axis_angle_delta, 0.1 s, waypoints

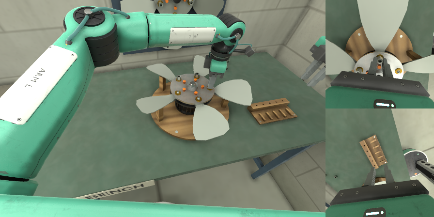R 555 -475 207, 0 1 -100, -100 -2 0, 26. L 605 -170 133, 0 0 -100, -98 19 0, 16. Base. Head 3 50. Camera 133 0 532, 64 3 -77, 5 -100 0

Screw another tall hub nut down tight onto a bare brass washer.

right position: 0.0 0.1 0.0; rotation: -0.94 0.04 -0.34 0.2
left position: 0.1 0.0 0.1; rotation: 0.00 0.00 -1.00 23.5; gripper: 0.0
base: 0.0 0.1 0.0
head: -0.2 0.0
